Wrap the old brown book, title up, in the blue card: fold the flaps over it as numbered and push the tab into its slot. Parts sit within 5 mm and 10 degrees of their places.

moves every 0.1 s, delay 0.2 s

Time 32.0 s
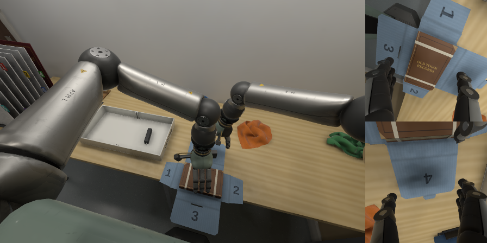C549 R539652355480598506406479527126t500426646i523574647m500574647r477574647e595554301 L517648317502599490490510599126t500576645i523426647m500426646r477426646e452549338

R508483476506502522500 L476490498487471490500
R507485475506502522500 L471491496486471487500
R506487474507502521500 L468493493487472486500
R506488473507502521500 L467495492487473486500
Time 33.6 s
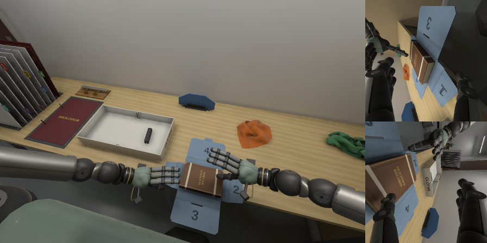C549 R535641319415534539469406514126t500425645i523574647m500574647r477574647e641576241 L486660309588548504452588497126t500576645i523426647m500426646r477426647e371570291

hold
hold
L501500500
hold
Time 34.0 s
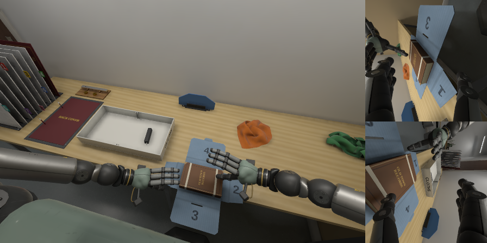C549 R535641318415534539469406514126t500425645i523574647m500574647r477574647e641577241 L486660309588547504453588498126t500576645i523426647m500426646r477426647e371571291

L501499499
hold
hold
R500500499 L501500500
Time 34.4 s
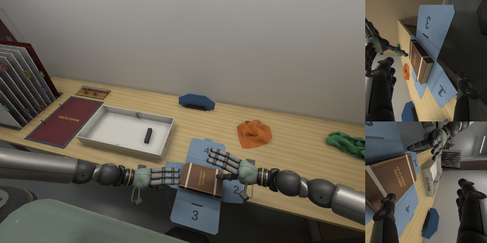C549 R535641318415534539469406514126t500425645i523574647m500574647r477574647e641577241 L486660309588547504453588498126t500576645i523426647m500426646r477426647e371571291

R501504498 L504504503500499499500
R502509498 L507508507
R502509498 L506504509500499500500
R501507499 L504496509
R500504499 L501485505500502500500
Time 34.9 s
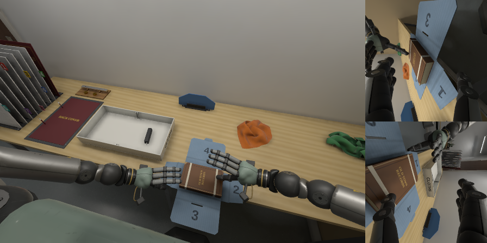C549 R536643318415535539469406514126t500425645i523574647m500574647r477574647e641577241 L488662311588547505454589498126t500576645i523426647m500426646r477426647e373574293

R499503499500499500500 L500476501500505500500
R499502499t500496498 L503472500500508500500
R499501499500500501500t500495498 L506474498500510500500
Rt500494498 L509475496501512499500
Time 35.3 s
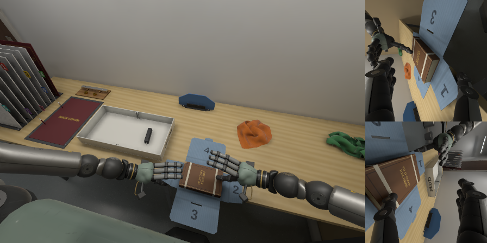C549 R536645318414535538468406514126t500428646i523574647m500574647r477574647e640578242 L489657314588547502453588499126t500576645i523426647m500426646r477426647e372571293

Rt500493497 L513476494500514498500t500499500
R500502498t500493497 L517480494499513496500e511499518
L519484496499512494500t500498500
Rt500492496 L519489501498510492500
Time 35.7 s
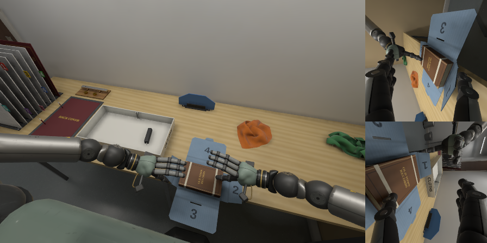C549 R536645318414534538469406514126t500427647i523574647m500574647r477574647e640578241 L493646312588545487455589507126t500577645i523426647m500426646r477426647e373568296

Rt500491496 L517495504497507492500
L514500504497505491500
Rt500490496 L511504503498503491500
Rt500490495 L507508503498502492500
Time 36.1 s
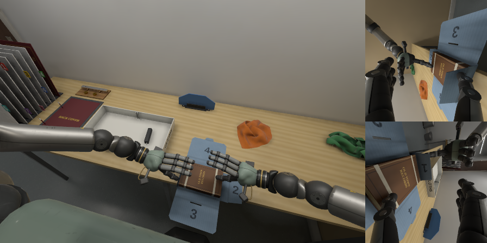C549 R536645318414534538469406514126t500427646i523574647m500574647r477574647e640578241 L501641312589536473466593510126t500576644i523426647m500426646r477426647e379570303

L505511502498502493500t500498501
Rt500490494 L504511500499501495500
R501501498t500489494 L503509498
R503492494499500499500 L501506498t500502500
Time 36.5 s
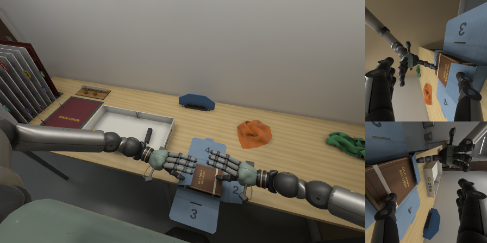C549 R536645318414534539469406514126t500426646i523574647m500574647r477574647e640578241 L505645314591523467478597508126t500574645i523426647m500426646r477426647e385577307

R508484488499501498500
R516487476498503496500t500497499 Lt500507498
R522497464497505495500t500505503 Lt500509497
R524503456498506495500t500507504 Lt500511496
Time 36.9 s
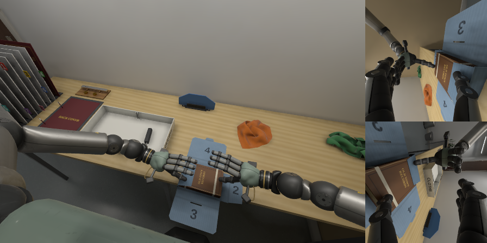C549 R537641316415536539467407515126t500418641i523574647m500574647r477574647e642575238 L505646313592522467479597508125t500569648i523426647m500426646r477426647e385578307

R522508456498506496500 Lt500512495
R516521463498505496500 Lt500513494
R510534471498505497500t500502501 Lt500513493
R505537485 Lt500514493
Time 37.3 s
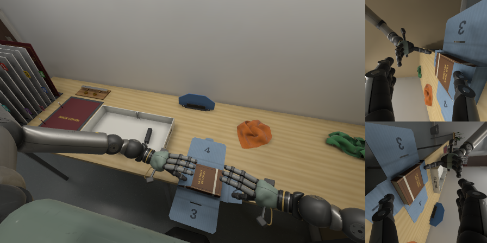C549 R547642299422543544462410521126t500422644i523574647m500574647r477574647e645567220 L505646314592522467479597508126t500570648i523426647m500426646r477426647e385578308

R503535494499501499500e497515514 Lt500515492
R501521499 Lt500515492
Lt500516492
Lt500517492
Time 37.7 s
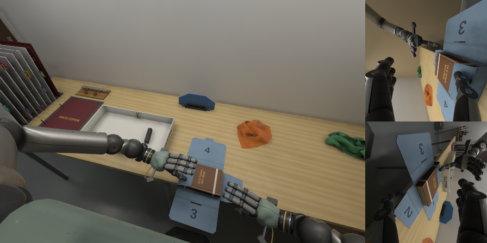C549 R550659291425547547460412525126t500424645i523574647m500574647r477574647e644572221 L505646314592522467479598508126t500571646i523426647m500426646r477426647e385578308

Lt500517492
R500500502 Lt500517492
R499502512500502500500 Lt500517491
R497504520500503500500 Lt500518491
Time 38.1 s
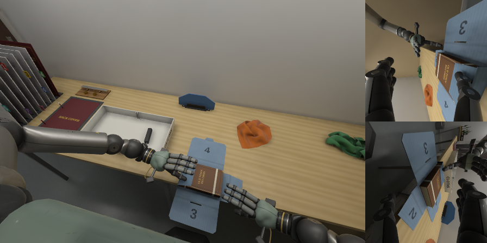C549 R550660292425547547460412525126t500424645i523574647m500574647r477574647e644572221 L505645314592522467480598508126t500572646i523426647m500426646r477426647e385578308

R499501519 Lt500518491
R501496513 Lt500519491
R502485506501499500500 L498506499
R501475503501496500500 Lt500520490
